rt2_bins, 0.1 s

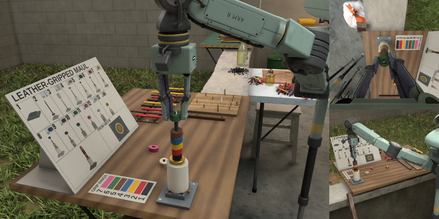R 712 361 233, 0 0 -100, 94 -34 0, 25. Base. Camera 735 983 492, 0 -92 -38, -100 1 -4

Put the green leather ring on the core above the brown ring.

0 128 128 128 128 128 128 223 128 128 128
